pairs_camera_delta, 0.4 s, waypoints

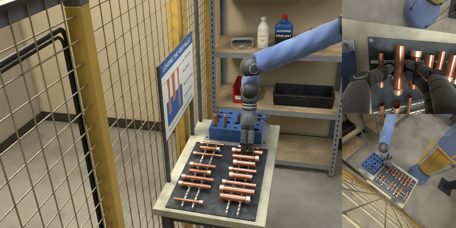R 335 152 1709, 3 97 24, -32 24 -92, 28, tips 0 -26 176, 15 25 178, -15 24 178. Base. Camera 976, -7 -89 -46

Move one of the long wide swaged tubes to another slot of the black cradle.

position x=+0 y=+1 z=+0 rotation rx=+0.0 ry=+0.0 rz=+0.1 grip=-9 thumb thumb_x=+0 thumb_y=+4 thumb_z=+0 index index_x=+0 index_y=-4 index_z=+0 middle middle_x=+0 middle_y=-5 middle_z=+0 | base forward=+0 left=+0 turn_left=+0.0
